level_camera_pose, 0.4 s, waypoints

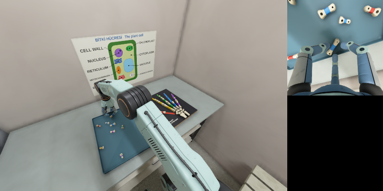R -254 603 516, 0 100 0, -91 0 41, 34, tips 0 -25 147, 22 13 146, -22 13 146. Base. Camera 646, 0 64 77, 100 0 0
R436651379500600500409500541034t500500500i500500500m500500500 B500500500

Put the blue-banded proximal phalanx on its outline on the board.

R436653379500600500409500541027t500504500i496498500m504498500
